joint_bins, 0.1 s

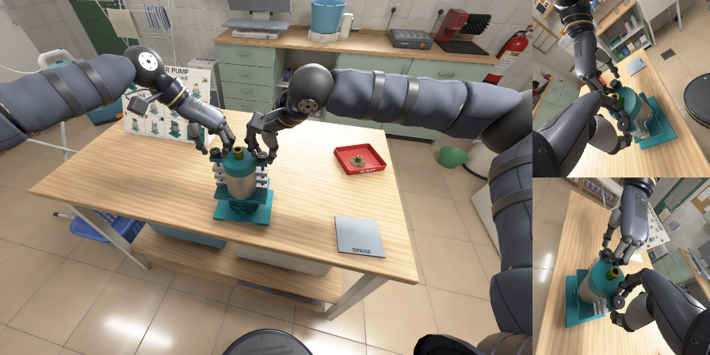R joints 98 37 -90 110 75 -64 40, 524 -44 236, -1 -1 -100, 79 61 -2, 33, tips 15 23 124, 24 71 125, 7 70 125, -10 41 60, -21 40 55. L joints 100 33 -96 80 128 -69 -56, 555 79 235, 0 1 -100, 12 99 1, 34, tips 15 -22 124, 24 -71 125, 7 -71 125, -10 -41 60, -22 -40 55. Torso joints 756. Base. Head -6 48. Camera 129 -9 586, 67 -7 -74, -11 -99 0

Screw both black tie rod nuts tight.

122 128 134 117 153 130 77 85 128 130 128 128 126 128 128 127 128 128 128 129 128 128 129 136 133 119 143 112 147 170 85 128 126 128 128 130 128 128 130 128 128 128 129 129 129 130 128 128 128 128 128 128
